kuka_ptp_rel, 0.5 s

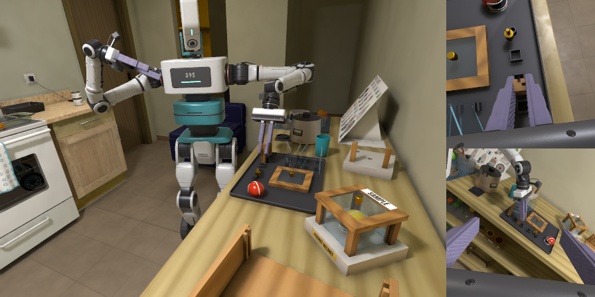R joints 62 45 -17 114 -59 83 -40, 372 -87 371, 0 92 -39, 94 14 32, 128. L joints 105 91 -111 126 -105 57 23, 448 359 68, 49 -14 -86, -28 -96 0, 15. Torso joints 374. Base. Camera 1303 362 446, -90 -17 -39, -16 98 -6

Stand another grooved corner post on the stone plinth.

R: PTP_REL {A1 0.05, A2 -0.02, A3 -0.03, A4 0.04, A5 -0.02, A6 -0.02, A7 0.07}
L: PTP_REL {A1 5.96, A2 3.38, A3 10.32, A4 -0.87, A5 7.46, A6 14.30, A7 1.35}
L: GRIP(0.5)
